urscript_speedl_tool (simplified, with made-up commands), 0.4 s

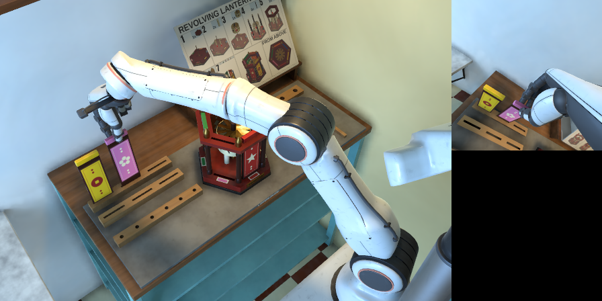R -323 892 849, 4 100 -5, -62 6 78, 6, tips 21 51 176, 33 79 178, 9 79 177, -14 58 83, -29 54 77. Base. Camera 1129, -2 75 66, 100 2 0

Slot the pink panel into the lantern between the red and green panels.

speedl(in_tool([-0.063, -0.059, -0.156, -0.02, 0.03, 0.27]), a=5)
rq_move(255)
set_thumb([0.000, 0.000, 0.000])
set_index([0.000, 0.000, 0.000])
set_middle([0.000, 0.000, 0.000])
set_ring([0.000, 0.000, 0.000])
set_little([0.000, 0.000, 0.000])
set_base([0.000, 0.000, 0.000])
